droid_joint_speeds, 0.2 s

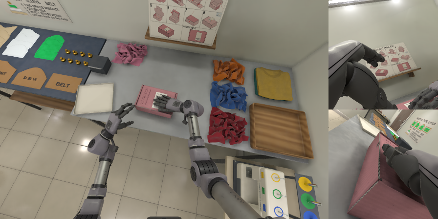R joints 17 -11 70 42 -65 -75, 531 -21 831, 13 28 -95, 40 86 31, 31, tips 56 104 74, 30 144 95, 5 156 99, -20 147 96, -44 122 85. L joints -15 11 88 -48 45 71, 444 174 992, 60 -66 -45, -51 12 -85, 96, tips 15 12 123, 26 -106 124, 5 -106 125, -11 -40 66, -27 -38 60. Torso joints 567. Base. Head 0 69. Camera 216 0 1654, 36 0 -93, 0 -100 0

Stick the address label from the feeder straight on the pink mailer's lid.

[-0.09, 0.01, 0.30, -0.06, -0.18, 0.14, 0.70, 0.000, 0.000, 0.000, 0.000, 0.000, 0.000, 0.000, 0.001, -0.002, -0.003, -0.014, 0.006, 0.000, 0.000, 0.000, 0.00, -0.01, 0.00, -0.01, 0.00, 0.00, 0.00, 0.000, 0.000, 0.000, 0.000, 0.000, 0.000, 0.000, 0.000, 0.000, 0.000, 0.000, 0.000, 0.000, 0.000, 0.000, 0.000, 0.000, 0.000, 0.00, 0.00, 0.00]
